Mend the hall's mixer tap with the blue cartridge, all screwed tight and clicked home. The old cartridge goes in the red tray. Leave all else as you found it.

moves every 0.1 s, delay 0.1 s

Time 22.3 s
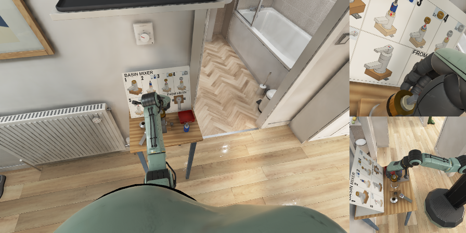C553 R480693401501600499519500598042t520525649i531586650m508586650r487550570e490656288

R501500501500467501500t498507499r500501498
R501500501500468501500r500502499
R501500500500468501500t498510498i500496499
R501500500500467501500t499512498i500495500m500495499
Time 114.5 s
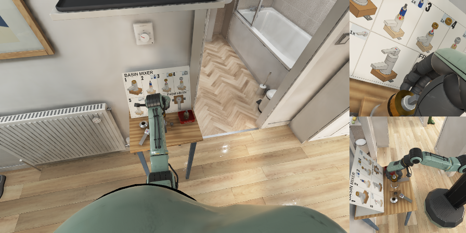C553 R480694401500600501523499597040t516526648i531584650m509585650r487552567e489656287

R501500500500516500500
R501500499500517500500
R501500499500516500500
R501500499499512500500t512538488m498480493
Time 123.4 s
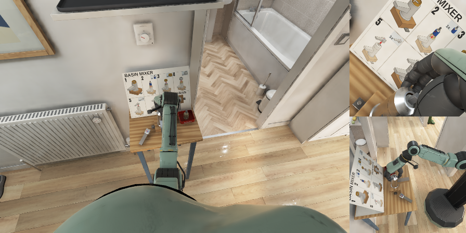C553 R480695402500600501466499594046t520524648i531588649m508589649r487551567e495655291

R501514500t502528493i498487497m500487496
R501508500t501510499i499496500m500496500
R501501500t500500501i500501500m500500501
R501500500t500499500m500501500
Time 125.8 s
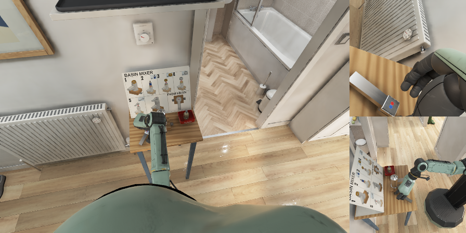C553 R458711384514595530409500541046t519524649i531588650m508588650r487548580e491662274

R500501500
R500505501
R500510501
R500514501
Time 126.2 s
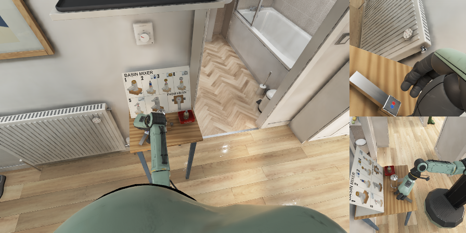C553 R458713384514595529409500541046t519524649i531588650m508588650r487548580e491662274

R500516500500499501500
R500515500
R500513500t500502500i500498500m500498500
R500509500t500506500i500494500m500495500
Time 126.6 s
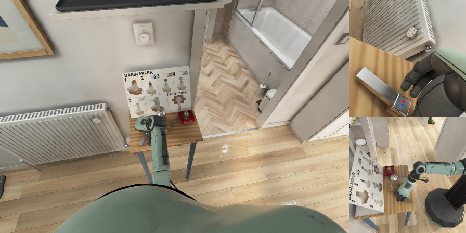C553 R458720384513595529409500541045t519524649i531588650m508588650r487548580e491662275

R500506500t500509500i500491500m500492500
Rt500511500i500494500m500490500
Rt500504500i500494500m500495500
R500500500t500500499i500498500m500500499
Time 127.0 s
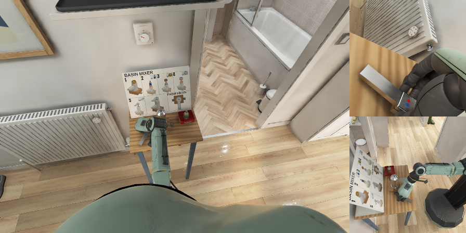C553 R458721385513595529409500540029t519532649i531580650m508580651r487548580e491662275

Rt501513496i499492498m500494497r500500498
Rt503527491i498487496m500488495r500500496
Rt504536487i497482494m499484494
R500497500t504534488r500500496
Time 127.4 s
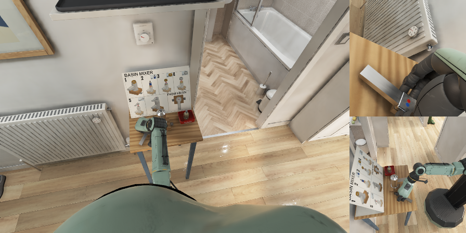C553 R458722384513595529409500541026t519534648i531579650m508579649r487548576e491662275

R500483500t504534488i498482494m499484494r500500497
R501466501499497500500r500500497
R504450502495491501500t504534487r500501497
R507440505492486503500
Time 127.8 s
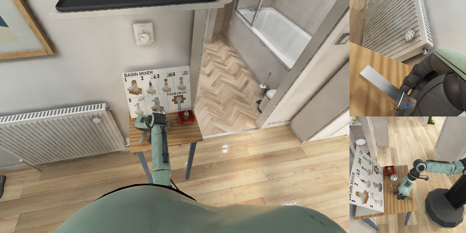C553 R458712384511595529407500537026t519534648i531579650m507579649r487548573e492662275

R511439510490483503500t504532488i497483494m500485494r500501497
R516442513488482502500
R520449515489482502500t503531489r500501497
R522458517490484501500
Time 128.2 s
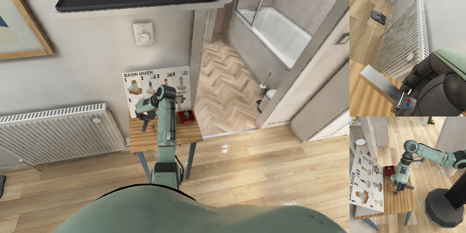C554 R465684389501599515400500509026t519534648i530579650m508579649r487550569e496649300

R524464519490485500500
R525474519492488500500r500501499
R524487518494491500500
R523496516495493499500
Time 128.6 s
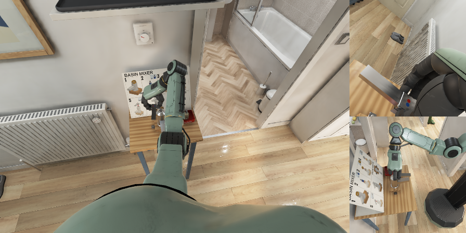C554 R475673397499600503400499490026t519534648i530579650m508579649r487551567e501631318

R517506512497495499500
R511516507498497500500
R505514503
R501505501
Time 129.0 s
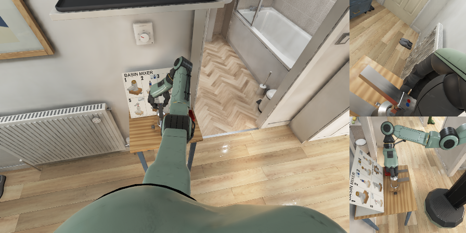C554 R481678400499600499401499485026t519534648i530579650m508579649r487551567e503621325

hold
hold
R499501500
R499503500
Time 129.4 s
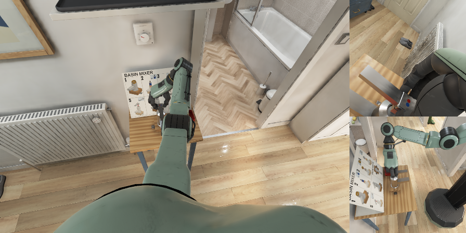C553 R480679401499600500401499485026t519534648i530579650m508579649r487551567e503622325

R500505500500500501500
R500505499
R500506499
R500508500
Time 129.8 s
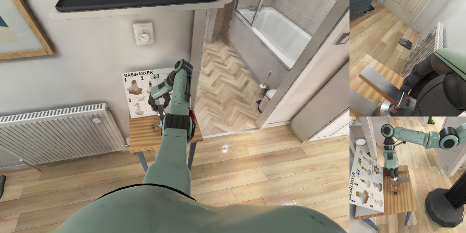C553 R480681400498600500401498485026t519534648i530579650m508579649r487551567e503622325

R500510500
R500510500
R500511500
R500515499
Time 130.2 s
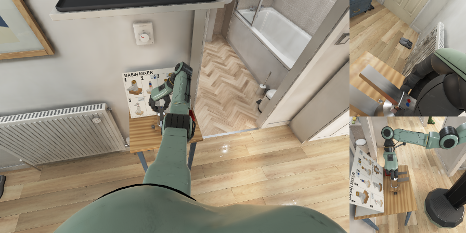C553 R480684401498600500401498485026t519534648i530579650m508579649r487551567e503621326

R500515500t504533488
R500512500
R500506500t504534487i498482495m499484494
R500500500
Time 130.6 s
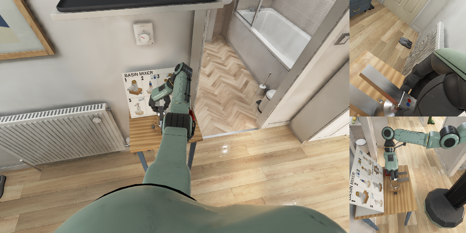C553 R480684401498600500401498485026t519534648i530579650m508579649r487551567e503621326

R500499500
hold
Rt504533488
hold
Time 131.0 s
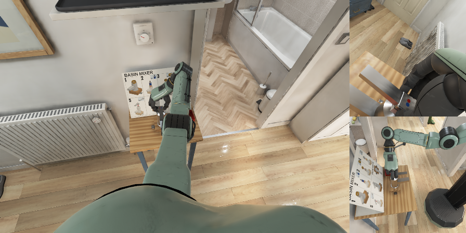C553 R480684401498600500401498485026t519534648i530579650m508579649r487551567e503621325

Rt503524492i499487496m499488495
Rt501508498i500496499m500496499
Rt500499500i500501500m500501500
hold
Ri499501500m500501500
Rt500500499
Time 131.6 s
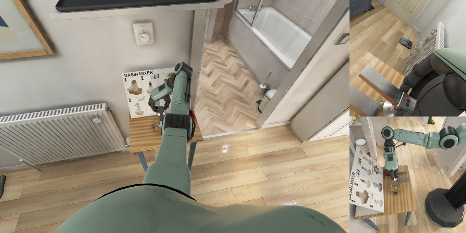C553 R480684400498600500401498485031t519531648i530581650m508581650r487551567e503621325

Rt500498500i500503500m500503500
Rt500496500i500504500m500504500
R500498500t500497500i500503500
R499484500t500495500i500504500m500505500r500498505
R500471499500501500500t500493500i500506500m500507500r500499506
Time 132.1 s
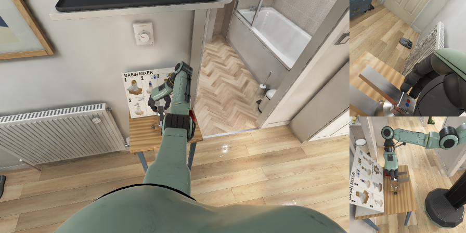C554 R480681400498600500401498485039t519527648i530585650m508586650r487551568e503622325

R506469496500506500500t500491501i500509500m500510500r500499506
R512474493501512500500t500489501i500510500m500510500r500499507
R515476492501514501500t500489500i500510499m500511500r500499506
R518478491501517501500t500489500i500511500m500511500r500499504
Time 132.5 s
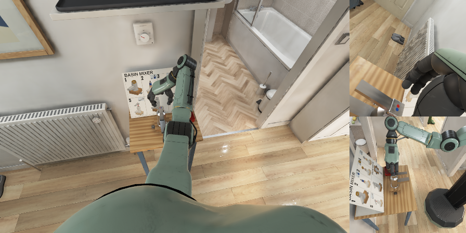C553 R485668398498600502400498500064t519515649i530597650m508598650r487549578e506629319

R522482489501520500500t501489500i500511500m500511500
R525485487501522500500t501489500i500511500m500510500r500500501
R528485485501523501500t500489500i500510500m500510500
R532486482502526501500t500489500i500510500m500511500
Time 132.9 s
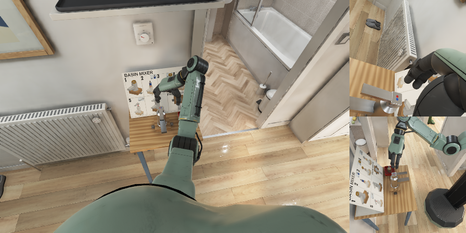C553 R495660393499600505405497532092t520501649i530612650m508612650r487549579e511639309

R536488481502527500500t500489500m500511500
R534491483501521499500t500490499i500510499m500510500
R528495486500514499500i500507499
R516499493500507500500t500497499
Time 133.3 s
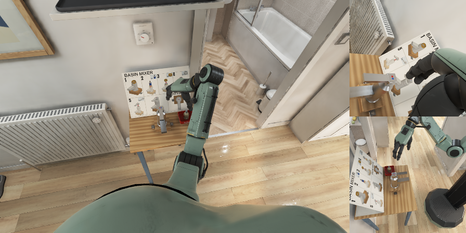C553 R510656386501600508420496560115t519488648i531625649m508625650r487549580e515647299

Ri500501500
R500500500
hold
hold
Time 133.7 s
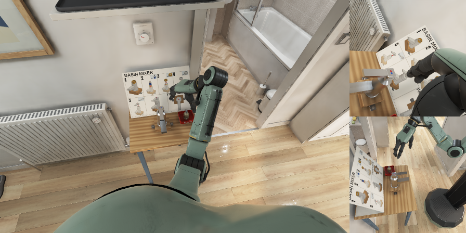C554 R511656385501600508421496562115t519487647i531624649m508626650r487549580e515647298

hold
hold
hold
hold
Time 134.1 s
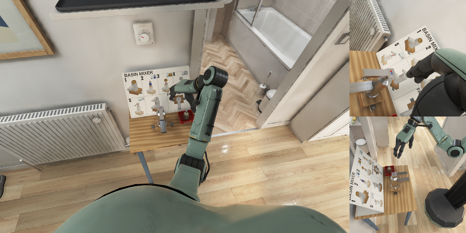C553 R511656385501600508421496561115t519487647i531624650m508626650r487549580e515647298

hold
hold
hold
hold
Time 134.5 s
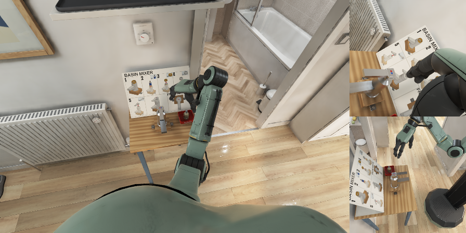C553 R511656386501600508421496561115t519487647i531624650m508626650r487549580e515647298

done
